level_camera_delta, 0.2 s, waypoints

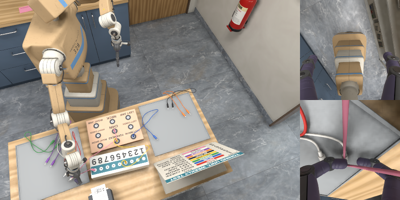R -394 1298 185, -22 94 -24, 74 0 -67, 15, tips 0 -12 123, 0 20 131. L -172 1123 946, 0 100 0, 0 0 -100, 126, tips 0 75 146, 0 -74 147. Base. Camera 1310, 3 88 48, 100 -3 0

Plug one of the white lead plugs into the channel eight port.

R494508495499500500488t500501507i500488500 L499500499500500500500 B500500500
